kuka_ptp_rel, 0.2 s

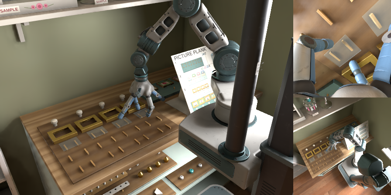R joints 38 -80 31 116 0 33 41, 452 132 33, 0 0 -100, 100 1 0, 58, tips 0 -39 157, 124 0 139, 0 38 157, -124 0 138. Torso joints 546. Base. Camera -375 694 645, 72 -51 -48, -59 -80 -4

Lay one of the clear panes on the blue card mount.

PTP_REL {A1 -0.14, A2 0.15, A3 0.94, A4 -0.04, A5 -0.01, A6 -0.89, A7 0.00}
GRIP(58.3)
